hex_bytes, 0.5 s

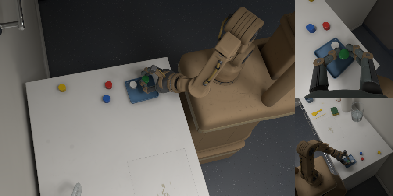R 73 1034 500, -66 64 40, 37 -19 91, 15, tips 0 -15 122, 10 12 122, -10 16 123. Camera 1090, 7 92 38, 100 -8 0

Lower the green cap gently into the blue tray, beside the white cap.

7017CC8C17E17EB802FFF800800800800800800800800800
